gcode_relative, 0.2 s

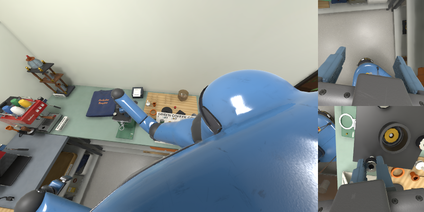R 564 -107 1043, 0 0 -100, 91 -41 0, 22. L 376 387 1032, 29 18 -94, 50 -86 -1, 94. Base. Head -38 55. Camera 87 -44 1741, 45 -35 -82, -62 -79 0

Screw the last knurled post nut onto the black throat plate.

T1 G91 G1 X0.4 Y-1.3 Z-4.3 A0.0 B0.0 C-0.2 S14.0
